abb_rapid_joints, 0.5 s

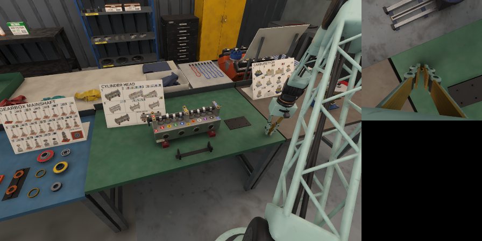R joints 46 55 96 0 30 -16, 609 -591 828, 0 0 -100, 50 87 0, 12. Torso joints 186. Base. Head -16 43. Camera 60 187 1621, 70 -20 -68, -27 -96 0
MoveAbsJ [45.6,54.7,95.6,-0.1,29.8,-15.7], vmax, fine, tool0;
g_MoveTo 11.6;
Set_torso [186.2];
Set_base [0.0,0.0,0.0];
Set_head [-16.0,43.1];

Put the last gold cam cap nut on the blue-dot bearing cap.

MoveAbsJ [42.4,48.6,97.3,-0.4,34.1,-42.2], vmax, fine, tool0;
g_MoveTo 0.0;
Set_base [0.0,0.1,0.0];
